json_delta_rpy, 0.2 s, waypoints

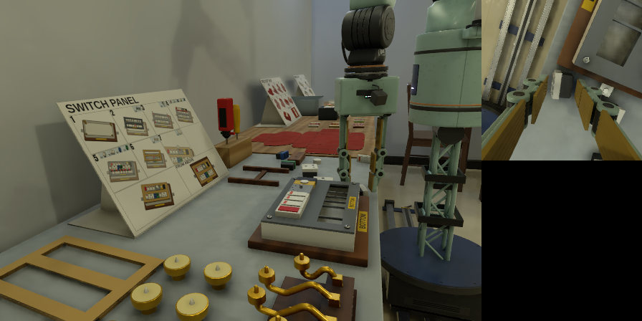R 305 731 42, 0 -1 -100, 96 26 0, 47. Base. Camera 284 1505 304, 38 -89 -26, -92 -38 -5

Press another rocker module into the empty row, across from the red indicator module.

{"arm": {"position": {"x": 0.0, "y": 0.0, "z": -10.4}, "rotation": {"roll": 0.3, "pitch": -0.1, "yaw": 0.0}}, "base": {"forward": 0.1, "left": 0.0, "turn_left": 0.0}}
